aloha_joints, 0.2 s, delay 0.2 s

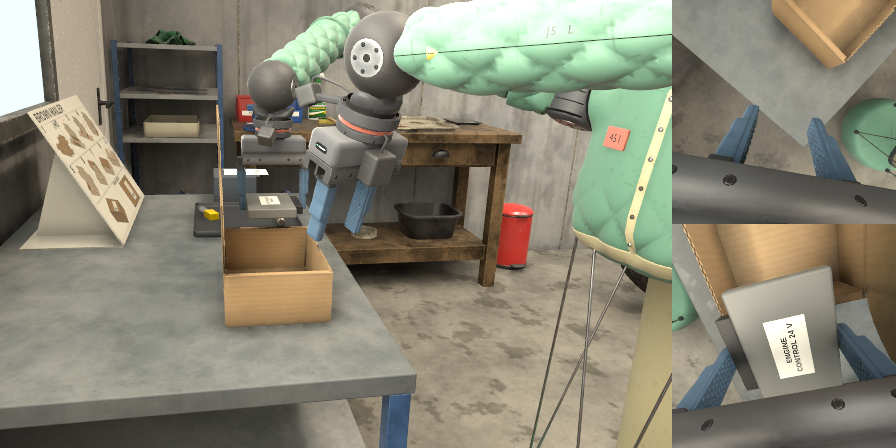R joints 110 39 -115 100 103 -75 -27, 801 -171 982, -1 0 -100, 99 -12 -1, 98. L joints 110 50 -108 104 106 -67 -17, 808 213 1050, 13 -28 -95, -92 -40 -1, 50. Torso joints 627. Base. Camera 1026 854 1248, -31 -91 -28, -95 31 4
[1.927, 0.872, -1.893, 1.810, 1.850, -1.164, -0.294, 0.46, 1.927, 0.677, -2.014, 1.753, 1.806, -1.316, -0.469, 0.89, 0.627, 0.000, 0.000, 0.000]

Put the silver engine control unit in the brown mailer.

[1.929, 0.874, -1.893, 1.812, 1.850, -1.164, -0.293, 0.46, 1.887, 0.488, -1.977, 1.645, 1.833, -1.303, -0.389, 0.80, 0.627, 0.000, 0.000, 0.000]
